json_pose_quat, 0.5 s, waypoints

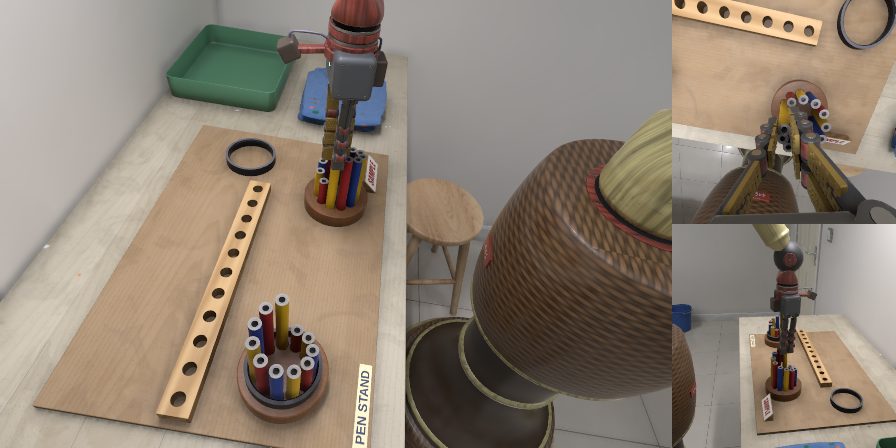R 505 16 156, 0 0 -100, 33 -94 0, 14. Camera 435 506 553, 7 -65 -75, -97 -23 10
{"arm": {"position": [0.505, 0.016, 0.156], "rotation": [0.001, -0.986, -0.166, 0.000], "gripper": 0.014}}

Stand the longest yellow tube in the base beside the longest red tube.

{"arm": {"position": [0.504, 0.017, 0.153], "gripper": 0.029}}
